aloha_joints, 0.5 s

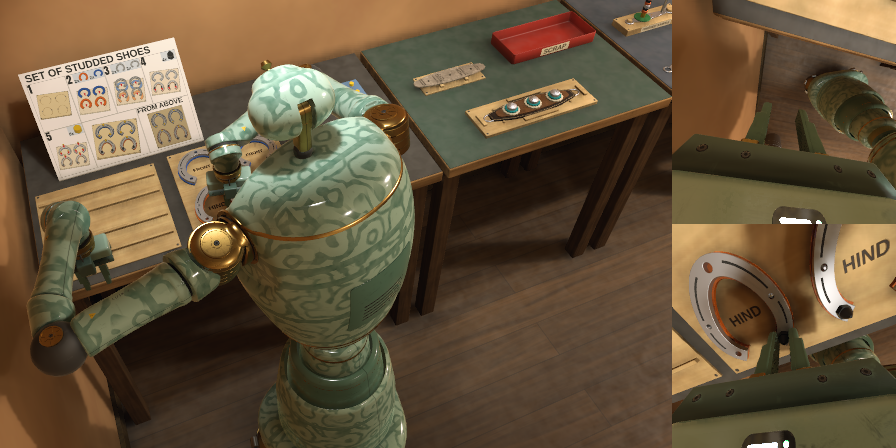R joints 88 14 -96 110 -134 103 100, 367 3 36, 0 1 -100, -56 -83 -1, 15. L joints 118 90 -109 128 127 -111 51, 343 400 125, 0 0 -100, -38 -93 1, 35. Torso joints 314. Base. Camera -628 595 1303, 46 -45 -77, -70 -71 -1
[2.066, 1.578, -1.903, 2.235, 2.217, -1.938, 0.898, 0.32, 1.540, 0.239, -1.676, 1.923, -2.339, 1.791, 1.741, 0.14, 0.314, 0.000, 0.000, 0.000]

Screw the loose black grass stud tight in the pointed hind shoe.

[2.066, 1.578, -1.903, 2.235, 2.217, -1.938, 0.898, 0.32, 1.539, 0.240, -1.675, 1.924, -2.341, 1.793, 1.750, 0.24, 0.314, 0.000, 0.000, 0.000]
